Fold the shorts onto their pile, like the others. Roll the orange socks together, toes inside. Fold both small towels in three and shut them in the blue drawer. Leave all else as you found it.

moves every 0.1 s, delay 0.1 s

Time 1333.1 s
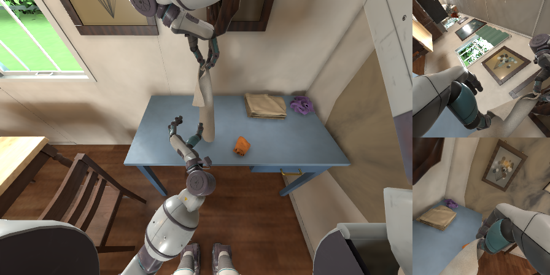C552 R501558393519598512598483487000t517546654i529565655m506568655e555482333 L483604354524497597596514476069t521487653i529398655m505397654e432657215 E500552

hold
hold
hold
hold
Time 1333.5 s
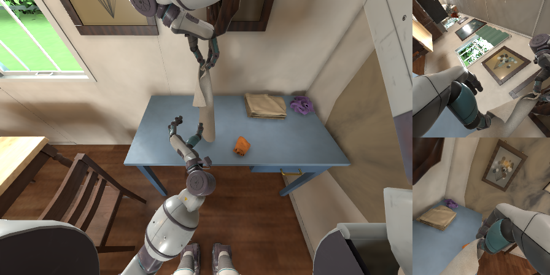C552 R501558393519598512598483487000t517546654i529565655m506568655e555482333 L483604354524497597596514476069t521487653i529398655m505397654e432657215 E500552

hold
hold
hold
hold
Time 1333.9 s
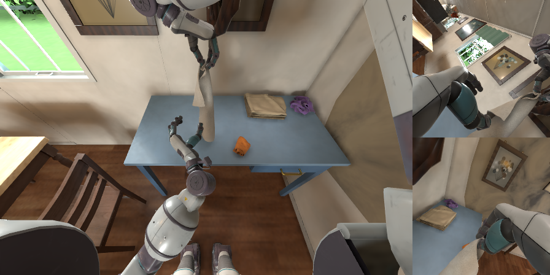C552 R501558393519598512598483487000t517546654i529565655m506568655e555482333 L483604354524497597596514476069t521487653i529398655m505397654e432657215 E500552

hold
hold
hold
hold
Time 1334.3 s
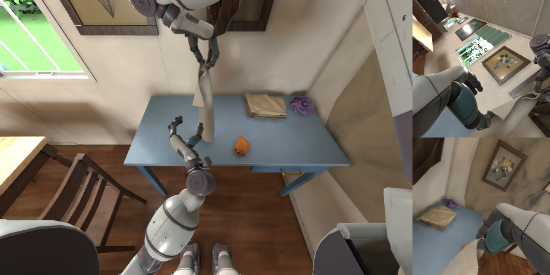C552 R501558393519598512598483487000t517546654i529565655m506568655e555482333 L483604354524497597596514476069t521487653i529398655m505397654e432657215 E500552

hold
hold
hold
hold
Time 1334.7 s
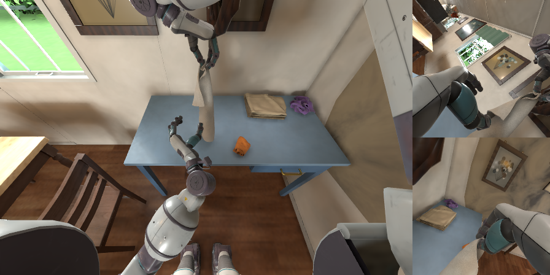C552 R501558393519598512598483487000t517546654i529565655m506568655e555482333 L483604354524497597596514476069t521487653i529398655m505397654e432657215 E500552

hold
hold
hold
hold
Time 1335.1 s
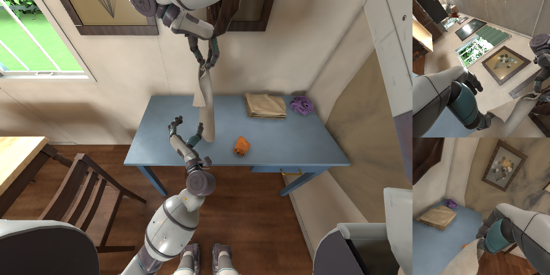C552 R501558393519598512598483487000t517546654i529565655m506568655e555482333 L483604354524497597596514476069t521487653i529398655m505397654e432657215 E500552

hold
hold
hold
hold
hold
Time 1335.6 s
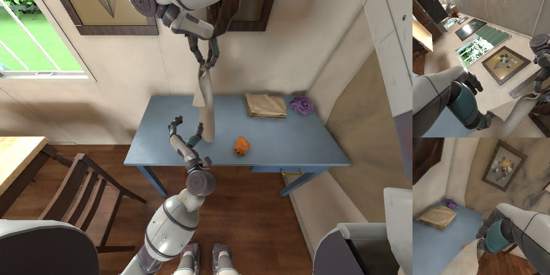C552 R501558393519598512598483487000t517546654i529565655m506568655e555482333 L483604354524497597596514476069t521487653i529398655m505397654e432657215 E500552

hold
hold
hold
hold
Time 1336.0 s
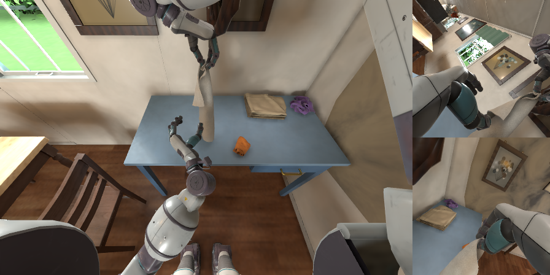C552 R501558393519598512598483487000t517546654i529565655m506568655e555482333 L483604354524497597596514476069t521487653i529398655m505397654e432657215 E500552

hold
hold
hold
hold
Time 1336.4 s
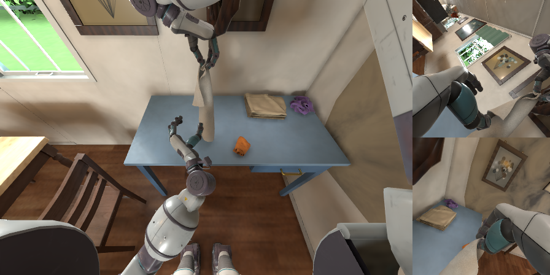C552 R501558393519598512598483487000t517546654i529565655m506568655e555482333 L483604354524497597596514476069t521487653i529398655m505397654e432657215 E500552

hold
hold
hold
hold
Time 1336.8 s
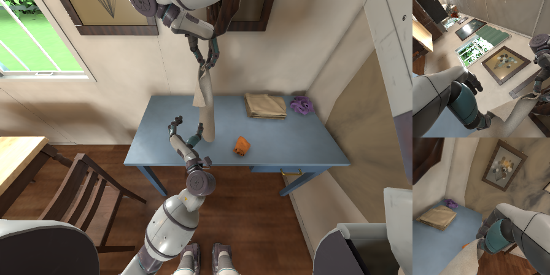C552 R501558393519598512598483487000t517546654i529565655m506568655e555482333 L483604354524497597596514476069t521487653i529398655m505397654e432657215 E500552

hold
L505499501500497500500e508502507
L511497501499494499500t500498500i500502500m500502500e517503514
L516496503498491499500t500496500m501501500e524504523
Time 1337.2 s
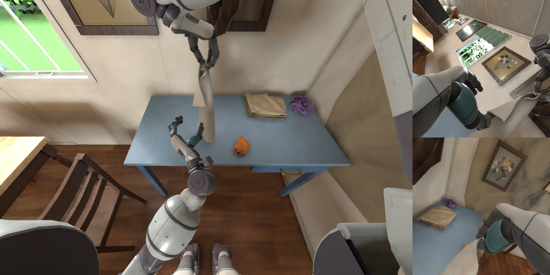C552 R501558393519598512598483487000t517546654i529565655m506568655e555482333 L484604354522497598597514479069t521487653i529398655m505397654e433657215 E500552

L518495504498489499500t500499500i500501500e526503530
L519497506497488499500t500499500i500501500m500501500e528503535
L519495507497487498500t500495500i500504500m500503500e531501539
L519494509497486498500t500499500i500501500m500501500e533499542
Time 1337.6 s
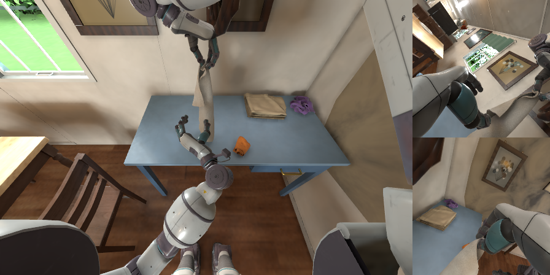C552 R501558393519598512598483487000t517546654i529565655m506568655e555482334 L489603356509499600599512491065t521485653i529399655m506398654e442659227 E500552

L518493511497485498500t500497500i500504500m500504500e534496544
L517494513497485498500i500501500m500501500e533494545
L516494515497486498500t500494500i500504500m500502500e530492546
L513494517497486498500t500498500m500502500e527490547
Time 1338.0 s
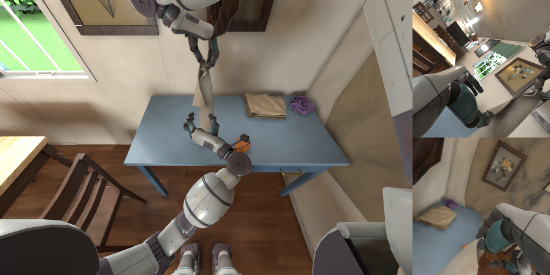C552 R501558393519598512598483487000t517546654i529565655m506568655e555482334 L496601360489503599599509511059t521482653i529403655m506402655e455657244 E500552

L511494517496486498500t500496500i501505500m500505500e523487547
L509494517496487498500m500505500e519485546
L508494516497489498500i500502500m500501500e515484543
L506496515497490499500t500492499i500505499m500502499e512486535
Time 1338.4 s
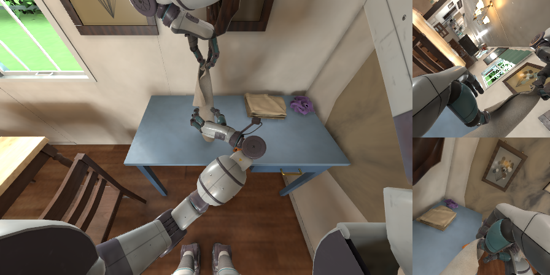C552 R501558393519598512598483487000t517546654i529565655m506568655e555481333 L500598366470507595595507529051t521478653i530407655m506406655e465652262 E500552

L504497513498492499500t500498500i500501500m500502500e511488528
L502498509t500496500i500503500e507492516
Lt500502500i500499500e502497506
Lt500502500i500499500
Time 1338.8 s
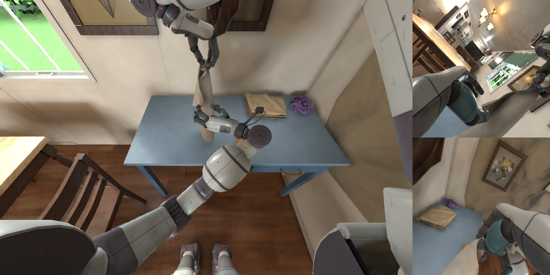C552 R501558393519598512598483487000t517546654i529565655m506568655e555482333 L501597371460510591591507540044t521473653i530410655m506408654e468648274 E500552

hold
L500499499500500500500
L500500500
hold
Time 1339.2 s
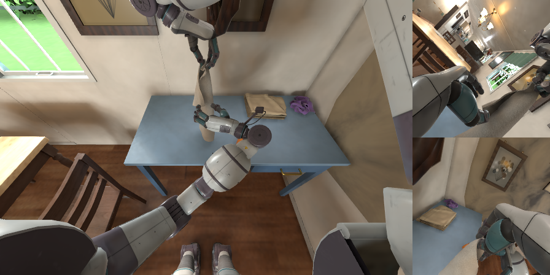C552 R501558393519598512598483487000t517546654i529565655m506568655e555482333 L501597371460510591592507540046t521475653i530409654m506408654e469648274 E500552

hold
hold
hold
hold
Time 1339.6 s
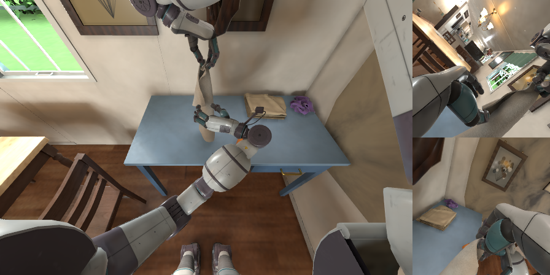C552 R501558393519598512598483487000t517546654i529565655m506568655e555482333 L501597371460510591592507540046t521475653i530409654m506408654e469648274 E500552

hold
hold
hold
hold
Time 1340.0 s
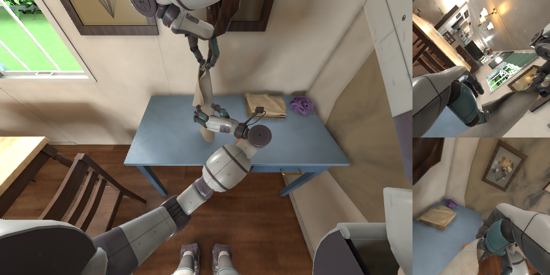C552 R501558393519598512598483487000t517546654i529565655m506568655e555482333 L501597371460510591592507540046t521475653i530409654m506408654e469648274 E500552

hold
hold
hold
hold
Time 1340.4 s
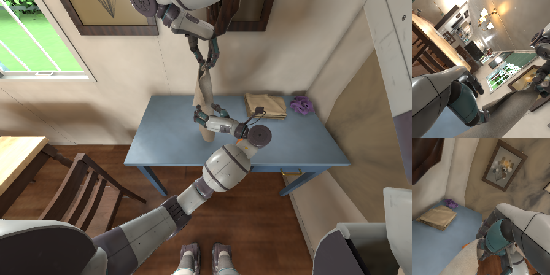C552 R501558393519598512598483487000t517546654i529565655m506568655e555482333 L501597371460510591592507540046t521475653i530409654m506408654e469648274 E500552

hold
hold
hold
L494500506499501500500e489498510
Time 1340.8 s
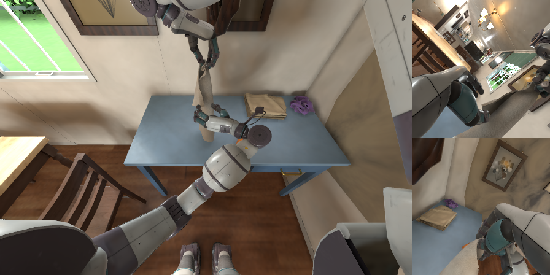C552 R501558393519598512598483487000t517546654i529565655m506568655e555482333 L501597371460510591592507540046t521475653i530409654m506408654e469648274 E500552

L488500512t500499500i500501500m500501500e480496518
L484500516t500497500i500502500e477495519
L485501516t500499500i500501500m500501500e481495514
L485501515e483496511
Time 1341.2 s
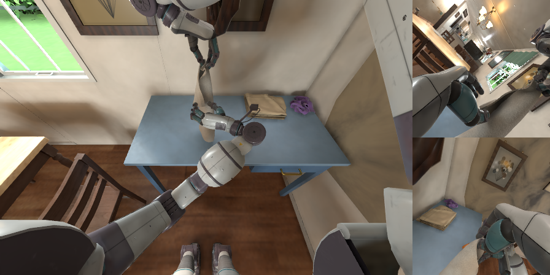C552 R501558393518598512598483487000t517546654i529565655m506568655e555482333 L497597375461510591592507539045t521474653i530410654m506409654e463646279 E500552

L486501513t500495500i500503500m500502500
L487502511t500499500i500501500m500501500e494501500
L490501510t500496500i500504500m500504500e500503496
L495501507t500496500i500504500m500505500e502502496
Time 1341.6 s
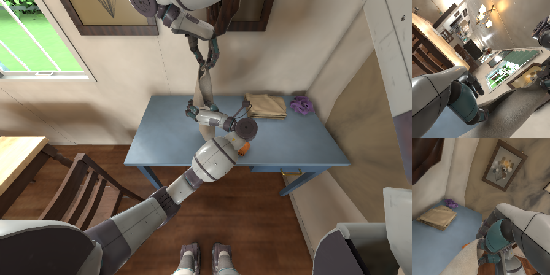C552 R501558393519598512598483487000t517546654i529565655m506568655e555482333 L491598381461511591592507539040t521471653i530412654m506411654e458645282 E500552

L500501503t500494500i500506500m500506500e502500499
L503500501t500496500m500505500e499498504
L504500500t500496500i500505500m500506500e496497507
L504500501t500494500i500507500m500508500e497497506
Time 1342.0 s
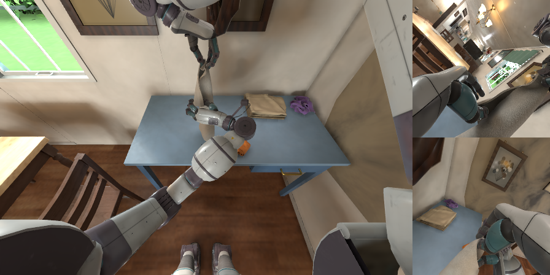C552 R501558393519598512598483487000t517546654i529565655m506568655e555481333 L491598383461511591592507539028t522466653i530418654m506417654e458645282 E500552

L503500501t500497500i500505500m500505500e500498503
L503501501t500496500i500505500m500505500
L503501500t500496500i500505500m500505500
L502500500i500505500m500505500
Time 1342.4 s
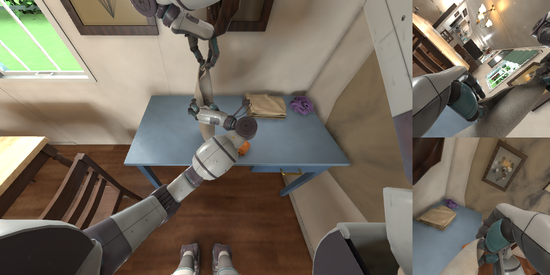C552 R501558393519598512598483487000t517546654i529565655m506568655e555482333 L492598383461511591592507539017t522461653i530424655m506424655e458644284 E500552

Lt500496500i500505500m500505500
Lt499496500i500505500m500505500
Lt499496500i500505500m500505500
Lt500495500i500505500m500505500
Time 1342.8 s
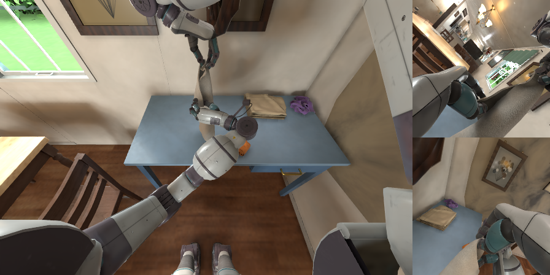C552 R501558393519598512598483487000t517546654i529565655m506568655e555482333 L492598383461511591592507539005t522456653i530430655m506431655e458644284 E500552

Lt500495500i500506500m500505500
Lt500495500i500506500m500505500
Lt500493500i500507499m500506500
Lt500493498m500502499
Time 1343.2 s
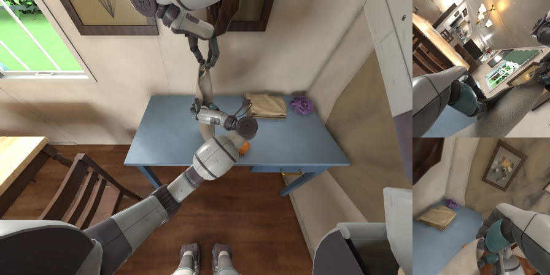C552 R501558393519598512598483487000t517546654i529565655m506568655e555482333 L492598383461511591592507539000t521455654i530434656m506436655e458644284 E500552

Lt501484495i499511496m500505497
Lt502478492i499516494m500508496
Lt502477493i499517494
hold
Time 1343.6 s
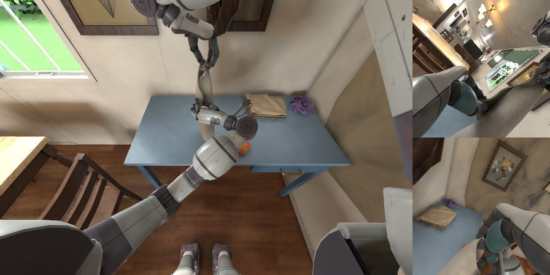C552 R501558393519598512598483487000t517546654i529565655m506568655e555482333 L492598383461511591592507539000t522454654i531435656m505438655e458644284 E500552

Lt501477492m501506497
hold
hold
hold
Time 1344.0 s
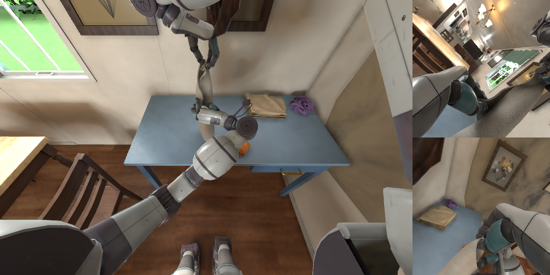C552 R501558393519598512598483487000t517546654i529565655m506568655e555482333 L492598383461511591592507539000t522455655i532436655m505440654e458644284 E500552

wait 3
B494503500
B481509500
B467516499
B454521499
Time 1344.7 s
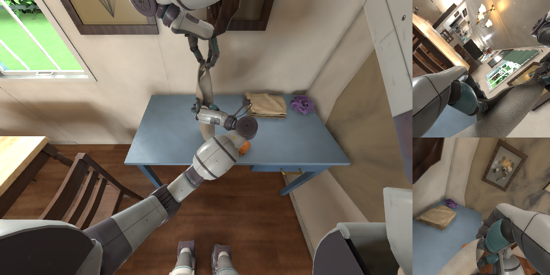C552 R501559393518598511598483487000t517546654i529565655m506568655e554482331 L492599383461511591592508539000t522455655i532436655m505440654e458644282 E500552

R495493491501500499500 B447525499
B443526499
R500501499 L500500499500501500500 B446525499
L501502503 B453522499
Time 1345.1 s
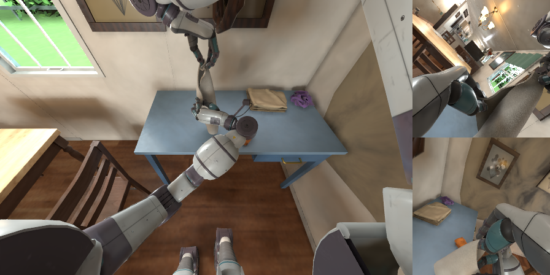C552 R501558393519597512598483486000t517546654i529565655m506568655e553482331 L492598383460510591592507539000t522455655i532436655m505440654e457644281 E500552

B465517499
B479510499
hold
hold
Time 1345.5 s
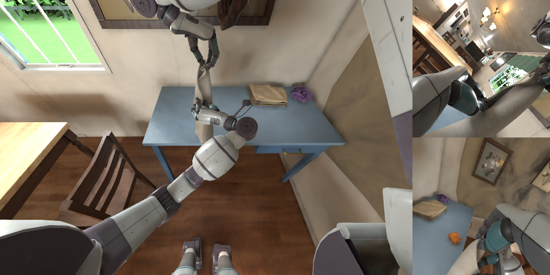C551 R501558393519597512597482486000t517546654i529565655m506568655e556482335 L493598383461510592592507538000t522455655i532436655m505440654e459645285 E500552

hold
hold
hold
hold
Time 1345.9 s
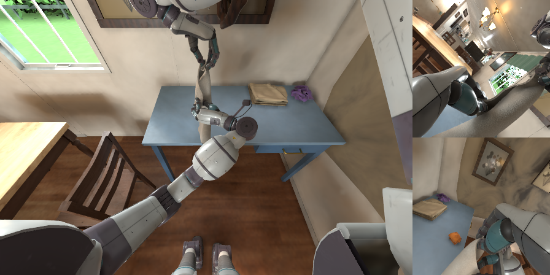C552 R501559393519598511598483487000t517546654i529565655m506568655e554482332 L492599383461511592592507538000t522455655i532436655m505440654e458644282 E500552

hold
hold
hold
hold
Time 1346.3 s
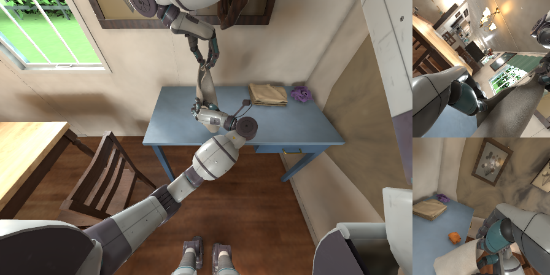C552 R501558393519597512598483487000t517546654i529565655m506568655e555482334 L492598383461510592592507538000t522455655i532436655m505440654e458645284 E500552

L500500500
hold
hold
R501499498500498500500 L499498500499502501500
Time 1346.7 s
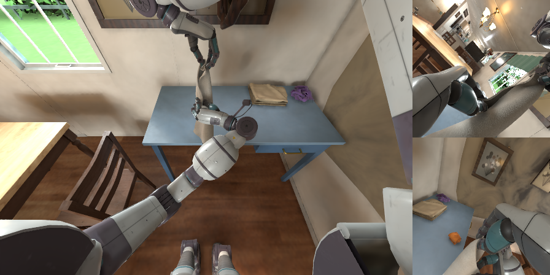C552 R501558393519597512598483487000t517546654i529565655m506568655e555482333 L492598383461510592592507538000t522455655i532436655m505440654e458645283 E500552

R502496497501496500500e503488493 L497494500497504502500e497504493
R503495495501493500500e504482489 L494491499496506503500e498507486
R503495493501492500500e505480488 L493492497495507504500e495508484
R504499492500491501500e509486491 L492494497495508505500
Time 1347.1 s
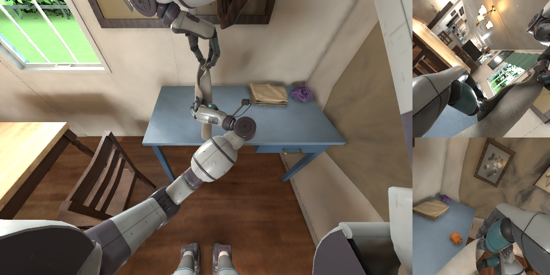C552 R501557392518597514598483491000t517546654i529565655m506567655e556478331 L491596383465513593594510534000t523455655i532436655m505440654e457646280 E500552

R505500494500491501500e512489493 L493495498494509505500
R506501495500490501500 L492494500494509505500
R506501495500489500500 L493495500493510506500
R506501494500488501500 L492493499493510506500
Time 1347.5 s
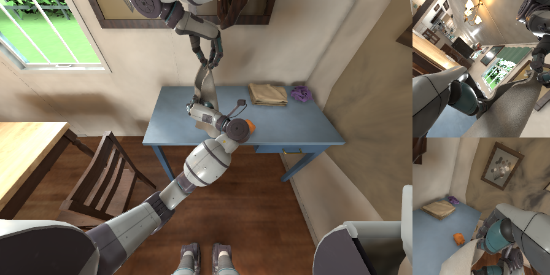C552 R503557390516597516599483504000t518546654i529565655m506567655e560473328 L489594382476519595596519521000t523455655i532436655m506440654e451648278 E500552

R505500492500488501500 L492492497492511506500
R506501492500488501500 L491493497492511506500
R506502492500487501500 L491493498492512507500
R506502493500486501500 L491492499491512507500e471497500
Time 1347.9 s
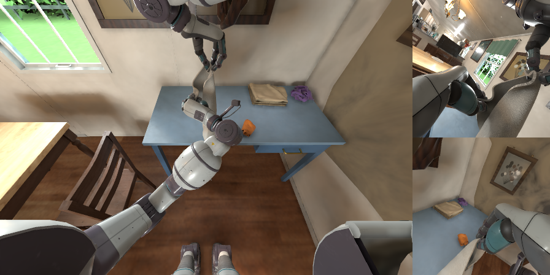C552 R505558387512598518596484521000t518546654i529565655m506567654e567471326 L486592382488528595596528504000t523455655i532436655m506440654e442648276 E500552

R506503494500486501500 L491493499491513507500e471495502
R507503494501486501500 L492492499491513507500e472495502
R507505493501486501500 L492493499490513507500e473495502
R507503493501485501500 L493491499490513507500e474492505
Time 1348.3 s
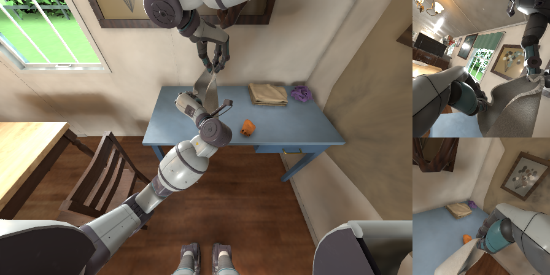C552 R508559384507598521591485539000t519546654i529565655m506567654e576469323 L483590381501539592592537484000t523455655i532437655m506441654e430647276 E500552

R507504493500485501500e527503494 L493492498490513507500e473491506
R507506493500485501500e530509496 L493493498490514507500
R508507494500485501500 L494492499490514507500
R508505495500485501500m500495498 L494491500490514507500
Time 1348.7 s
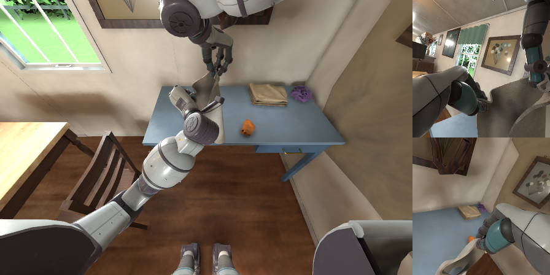C552 R510561382502597522581485557000t519546654i530565655m506566654e587471321 L481588380512552584583542462000t523455655i532437655m506441654e420644279 E500552

R508506495500485501500 L495493499489514508500
R507507494500485501500 L495493498490514508500
R507507495501484501500i500487495 L496491499490514507500
R507508496500484501500e528506490 L497493499490513507500e480484516
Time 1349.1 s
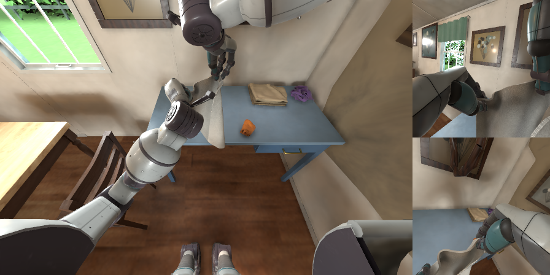C552 R513563380497597522567486573000t520546654i530565655m506566654e598473318 L480585380521565573569543441000t523455655i532437655m506441654e411639283 E500552

R507508496500485501500 L497493499490513507500
R507508496500486501500 L498493499490513507500
R507508496501486501500 L498492499490513507500
R507509497500486501500 L499493499490513507500e480477519
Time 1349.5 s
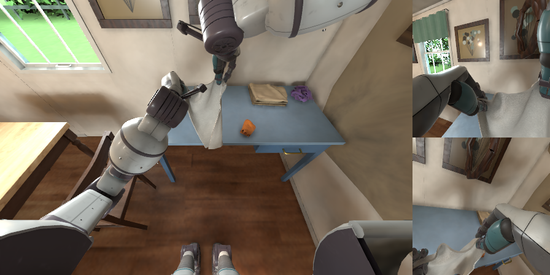C552 R515566378492597521550486585000t521546654i531565655m506566654e609476314 L479583378526576559552540425000t523455655i532437655m506441654e404632288 E500552

R507509497500486501500 L499494499490513507500e477474518
R506509498500486502500 L499494499491512506500e482476517
R506508498500487502500 L499494499491512506500
R506509498500488501500 L500496499491511506500
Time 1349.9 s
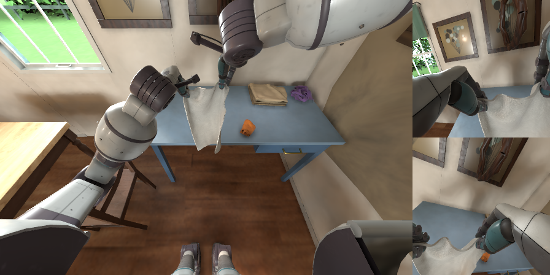C552 R517570377487597520533486593000t521546654i531565655m506565654e619481311 L479580377527586544534534412000t523455655i532437655m506441654e397623296 E500552

R506508499501488501500e520511490 L501495500492511506500
R505509499500488501500 L502496500492510505500
R505509498500489501500 L501496499493509505500
R504507499500490501500 L501495499493509504500
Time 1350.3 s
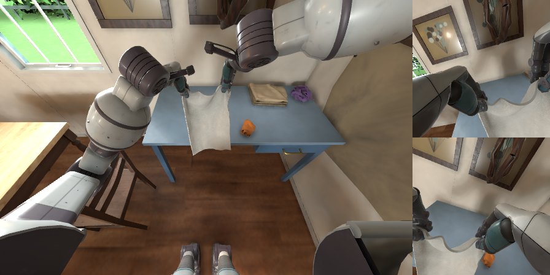C552 R519573376483597518519485597000t521546654i531565655m506565654e627486307 L479579376525591531520527406000t523455655i532437655m506441654e394617301 E500552

R504507499500491501500 L501496499494508504500
R504507499500492501500 L502498499494508504500
R504506499500493501500 L502498500495507504500
R502505500500494501500 L501498500496505503500
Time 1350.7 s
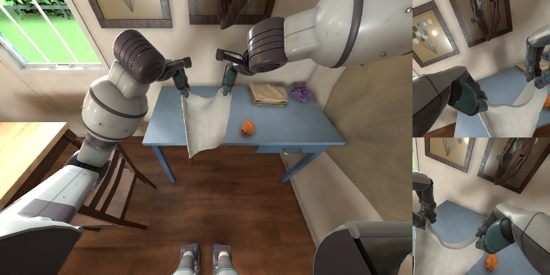C552 R521576375481597515504486599000t522546654i531565655m506565654e633490304 L479578375522596519505518402000t523455655i532437655m506442653e394612305 E500552

hold
hold
hold
hold
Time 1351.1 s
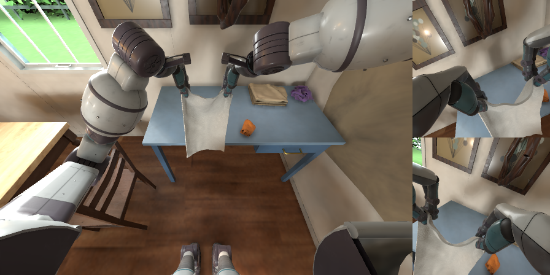C552 R521578375479597514499486599000t522546654i531566655m506565654e635492302 L480578375520597515501515401000t523455655i532437655m506442653e394611307 E500552

hold
hold
R500499499 L501501500
hold
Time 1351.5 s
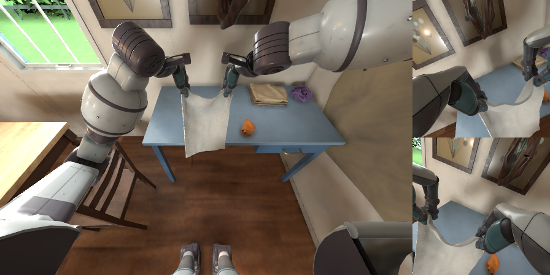C552 R521578375479597514499486599000t522546654i531566655m506565654e636492302 L480578375520597515501515401000t523455655i532437655m506442653e395611307 E500552

hold
R500500500
hold
hold
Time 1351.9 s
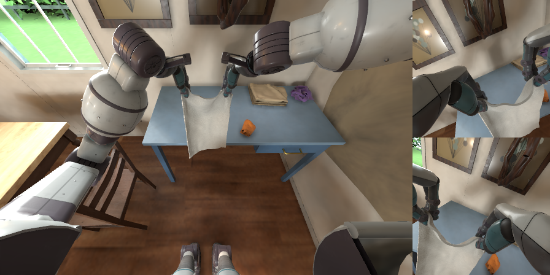C552 R521577375479597514499486599000t522546654i531566655m506565654e636492302 L480578375520597515501515401000t523455655i532437655m506442653e395611307 E500552

hold
hold
hold
hold
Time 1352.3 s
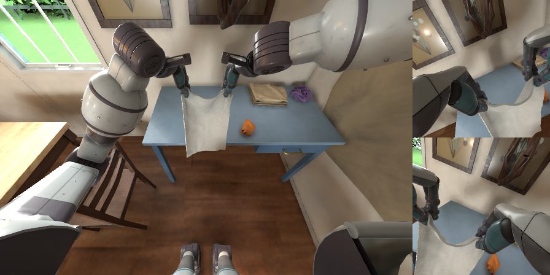C552 R521577375479597514499486599000t522546654i531566655m506565654e636492302 L480578375520597515501515401000t523455655i532437655m506442653e395611307 E500552

hold
hold
hold
hold
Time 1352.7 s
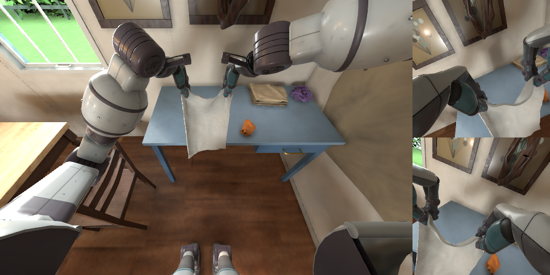C552 R521577375479597514499486599000t522546654i531566655m506565654e636492302 L480578375520597515501515401000t523455655i532437655m506442653e395611307 E500552

hold
hold
hold
hold
